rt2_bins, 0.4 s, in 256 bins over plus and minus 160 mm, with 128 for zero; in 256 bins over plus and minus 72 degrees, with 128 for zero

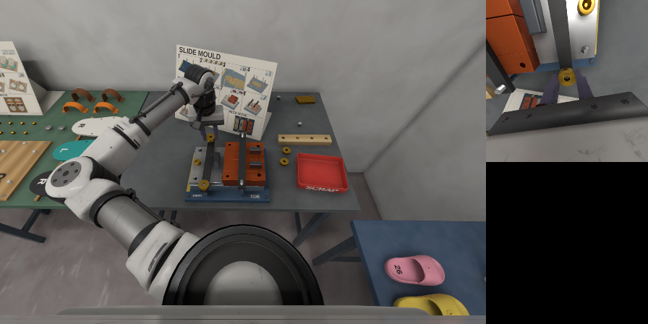R 734 120 84, 0 1 -100, -9 100 1, 31. Base. Head 0 54. Camera 243 0 607, 58 0 -81, 0 -100 0

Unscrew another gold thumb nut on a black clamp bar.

0 128 129 128 128 127 214 255 128 128 128 128 128
